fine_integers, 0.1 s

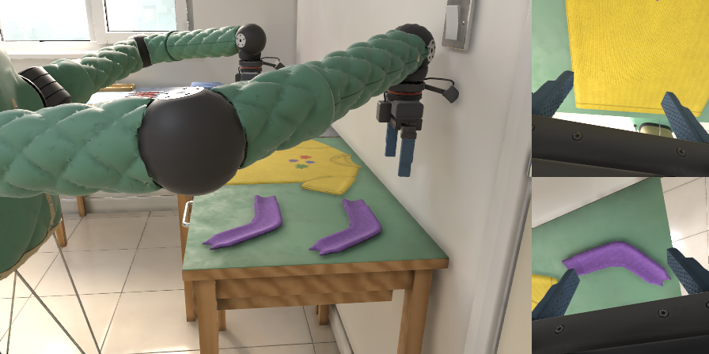R 915 -1 939, 0 0 -100, 0 -100 0, 110. L 595 485 923, 0 0 -100, -1 -100 0, 110. Base. Camera 699 -857 1220, -4 94 -35, 100 4 0
91547,-110,93934,31391,-1,-28,11000,59486,48545,92255,-31407,142,50,11000,0,0,0

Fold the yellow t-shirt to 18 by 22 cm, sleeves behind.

91543,-60,93921,31394,-4,-20,11000,60124,47214,92195,-31422,256,66,11000,-251,919,31
